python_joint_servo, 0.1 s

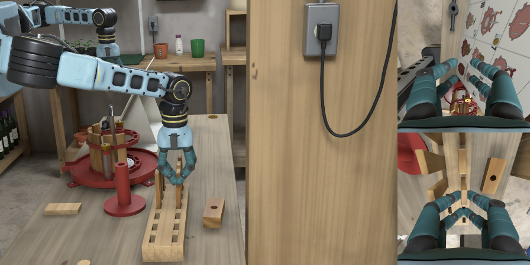R joints 88 59 -106 85 91 -72 38, 509 -354 130, 0 0 -100, 98 -21 0, 4, tips 19 -9 131, 19 11 131, -19 5 130, -19 -5 130. L joints 118 88 -119 128 90 -89 -141, 362 338 231, 0 0 -100, 100 -1 0, 21, tips 18 19 131, 19 -18 131, -19 -19 131, -19 19 131. Torso joints 747. Base. Camera 387 -1365 596, 16 93 -33, 98 -18 -3
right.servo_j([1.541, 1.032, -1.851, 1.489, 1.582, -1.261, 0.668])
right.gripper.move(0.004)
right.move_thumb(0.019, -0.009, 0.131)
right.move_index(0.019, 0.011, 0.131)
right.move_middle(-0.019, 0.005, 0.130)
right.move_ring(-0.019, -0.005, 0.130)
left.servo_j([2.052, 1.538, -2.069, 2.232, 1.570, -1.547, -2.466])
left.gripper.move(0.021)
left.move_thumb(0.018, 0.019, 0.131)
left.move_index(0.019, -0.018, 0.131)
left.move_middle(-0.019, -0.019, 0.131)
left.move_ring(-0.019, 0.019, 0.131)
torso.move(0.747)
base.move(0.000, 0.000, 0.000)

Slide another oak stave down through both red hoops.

right.servo_j([1.574, 1.048, -1.834, 1.512, 1.589, -1.307, 0.662])
right.gripper.move(0.000)
right.move_thumb(0.019, 0.005, 0.124)
right.move_index(0.019, -0.012, 0.120)
right.move_middle(-0.019, -0.013, 0.120)
right.move_ring(-0.019, 0.012, 0.120)
left.servo_j([2.052, 1.539, -2.069, 2.232, 1.570, -1.547, -2.466])
left.gripper.move(0.022)
left.move_index(0.019, -0.019, 0.131)
left.move_ring(-0.019, 0.020, 0.131)
